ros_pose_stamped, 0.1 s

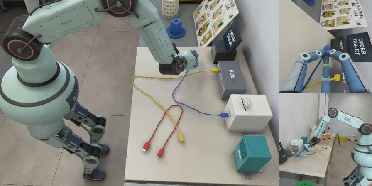R 616 212 62, 50 72 -48, 85 -31 43, 2, tips 0 -10 146, 6 3 145, -8 6 146. Base. Camera 434 -619 812, -7 63 -78, 100 5 -5
pose: {position: {x: 0.6162, y: 0.2120, z: 0.0620}, orientation: {x: -0.637, y: -0.577, z: -0.498, w: 0.115}}
gripper: {position: 0.0023}
thumb: {thumb_x: 0.0000, thumb_y: -0.0100, thumb_z: 0.1460}
index: {index_x: 0.0061, index_y: 0.0032, index_z: 0.1452}
middle: {middle_x: -0.0084, middle_y: 0.0064, middle_z: 0.1462}
base: {forward: 0.0000, left: 0.0000, turn_left: 0.000}

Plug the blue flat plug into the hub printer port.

pose: {position: {x: 0.6212, y: 0.1796, z: 0.0811}, orientation: {x: -0.705, y: -0.485, z: -0.515, w: 0.053}}
gripper: {position: 0.0000}
thumb: {thumb_x: 0.0000, thumb_y: -0.0075, thumb_z: 0.1446}
index: {index_x: 0.0049, index_y: 0.0024, index_z: 0.1446}
middle: {middle_x: -0.0060, middle_y: 0.0034, middle_z: 0.1448}
